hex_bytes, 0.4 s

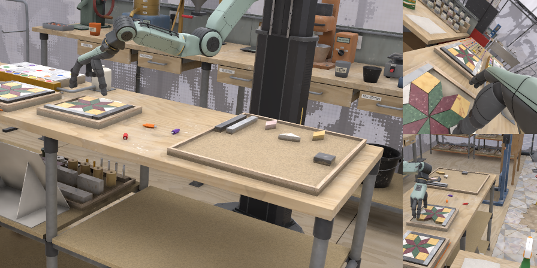R -371 459 1879, -3 100 2, -90 -4 44, 115, tips 20 -11 148, 31 124 150, 8 125 150, -13 49 80. Base. Camera 535, 2 31 95, 100 -8 0

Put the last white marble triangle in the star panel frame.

7A84F375B80C85551641D8068B48037FE7528037FF7507FF800800800800800800
